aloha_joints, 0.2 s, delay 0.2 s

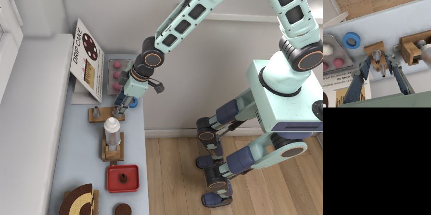R joints -5 38 -3 111 9 10 -8, 589 22 55, 36 1 -93, -3 100 0, 42. Torso joints 360. Camera 557 578 816, -13 -58 -80, -99 7 11
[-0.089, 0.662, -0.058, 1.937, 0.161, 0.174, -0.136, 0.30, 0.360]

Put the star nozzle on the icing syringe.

[-0.082, 0.692, -0.051, 1.922, 0.162, 0.156, -0.139, 0.23, 0.360]
